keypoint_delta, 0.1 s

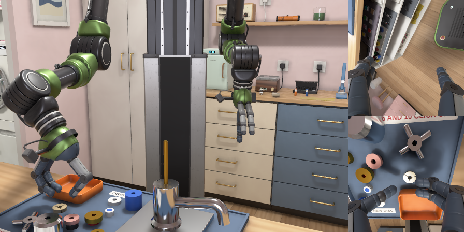R -238 334 682, 3 100 -1, -92 3 38, 34, tips 0 -26 129, 12 25 130, -12 25 130. L 213 290 1008, -2 90 -44, 3 44 90, 126, tips 0 75 145, 12 -74 147, -12 -74 147. Base. Camera 375, 0 22 97, 100 0 0

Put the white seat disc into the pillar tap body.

R537495508501499524502500485t500500500i500500500m500500500 L500500500500500500500500499
